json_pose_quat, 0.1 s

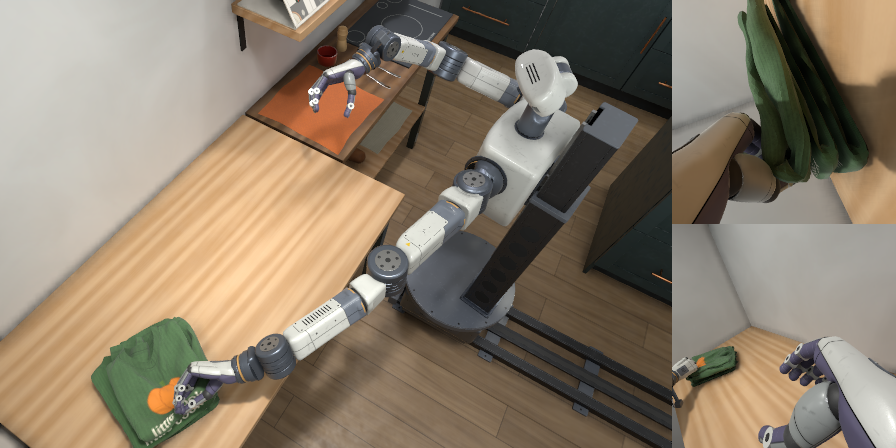R 445 371 1112, -43 70 -57, 79 60 13, 62, tips 15 8 124, 21 86 125, 4 85 125, -13 86 122, -28 88 109. L 235 1068 874, -9 93 -36, -99 -12 -4, 0, tips 14 -43 124, 21 -56 127, 4 -44 124, -12 -47 122, -28 -49 109. Base. Camera -101 1078 1917, 32 -46 -83, -76 -65 7
{"right": {"position": [0.445, 0.371, 1.112], "rotation": [0.386, -0.370, -0.805, -0.256], "gripper": 0.062, "thumb": [0.015, 0.008, 0.124], "index": [0.021, 0.086, 0.125], "middle": [0.004, 0.085, 0.125], "ring": [-0.013, 0.086, 0.122], "little": [-0.028, 0.088, 0.109]}, "left": {"position": [0.235, 1.068, 0.874], "rotation": [0.388, -0.625, 0.539, 0.409], "gripper": 0.000, "thumb": [0.014, -0.043, 0.124], "index": [0.021, -0.056, 0.127], "middle": [0.004, -0.044, 0.124], "ring": [-0.012, -0.047, 0.122], "little": [-0.028, -0.049, 0.109]}, "base": [0.000, 0.000, 0.000]}

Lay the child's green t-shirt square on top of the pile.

{"right": {"gripper": 0.063, "little": [-0.027, 0.088, 0.109]}, "left": {"position": [0.235, 1.068, 0.873], "thumb": [0.018, -0.070, 0.111], "index": [0.019, -0.035, 0.119], "middle": [0.005, -0.041, 0.121], "ring": [-0.012, -0.048, 0.122], "little": [-0.028, -0.050, 0.109]}}
